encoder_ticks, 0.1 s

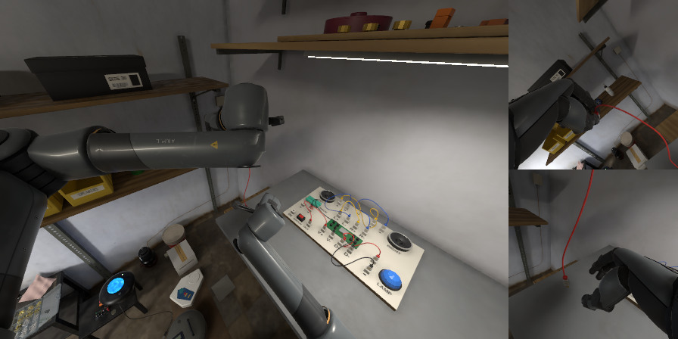R joints 13 3 -39 109 -28 -82 78, 564 -20 969, 33 26 -91, 85 -51 16, 44, tips 17 20 124, 27 81 125, 6 79 125, -13 40 67. L joints 93 53 -71 119 49 -115 103, 579 94 1243, 29 24 -93, -80 -47 -37, 0, tips 16 -42 122, 24 -58 125, 6 -47 122, -14 -43 56. Torso joints 701. Base. Head 0 36. Camera 138 0 1472, 81 0 -59, 0 -100 0
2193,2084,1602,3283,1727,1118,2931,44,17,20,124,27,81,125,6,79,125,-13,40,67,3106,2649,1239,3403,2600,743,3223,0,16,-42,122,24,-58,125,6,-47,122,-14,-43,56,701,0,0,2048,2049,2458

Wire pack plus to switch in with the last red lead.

2310,2066,1587,3200,1772,957,2987,34,17,21,124,26,70,125,6,72,125,-13,41,67,3105,2649,1240,3404,2600,743,3223,0,20,-65,111,23,-42,119,6,-40,118,-13,-42,57,701,0,0,2048,2049,2458
